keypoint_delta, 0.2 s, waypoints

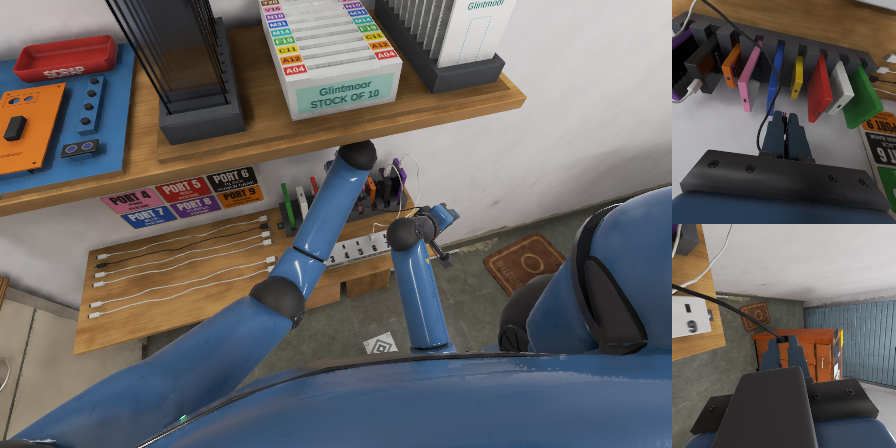R 295 647 409, 69 51 51, 47 -86 22, 15. L 10 620 521, -14 87 48, -96 0 -28, 9. Base. Camera 839, 0 86 52, 100 0 0

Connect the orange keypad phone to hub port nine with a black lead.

R499499499508486502494512496 L498500499509499503492499498 B492445501
